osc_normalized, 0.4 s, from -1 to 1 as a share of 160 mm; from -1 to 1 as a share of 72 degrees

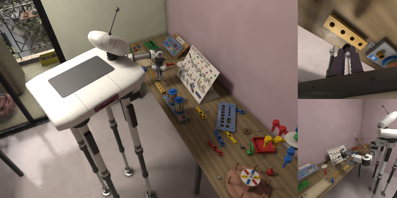R 637 192 115, -16 -10 -98, 55 -83 -1, 13. Base. Camera -294 -949 1334, 41 58 -70, 76 -64 -10

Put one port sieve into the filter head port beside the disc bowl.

[-0.153, -0.654, -0.032, -0.005, -0.003, 0.401, 0.94, 0.000, 0.000, 0.000]
